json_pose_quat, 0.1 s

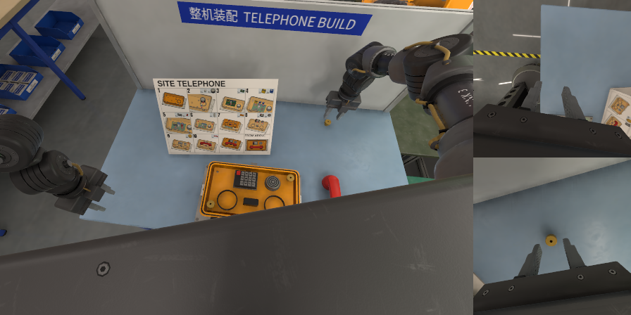R 580 -503 860, 1 0 -100, -29 -96 0, 43. L 330 340 972, 0 0 -100, 90 -44 0, 40. Base. Camera 112 -11 1559, 44 -8 -90, -17 -99 0
{"right": {"position": [0.580, -0.503, 0.860], "rotation": [0.002, -0.989, 0.147, -0.003], "gripper": 0.043}, "left": {"position": [0.330, 0.340, 0.972], "rotation": [0.000, -0.849, -0.529, 0.002], "gripper": 0.040}, "base": [0.000, 0.000, 0.000]}

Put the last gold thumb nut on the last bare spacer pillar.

{"right": {"position": [0.580, -0.502, 0.855]}, "left": {"position": [0.330, 0.341, 0.972]}}
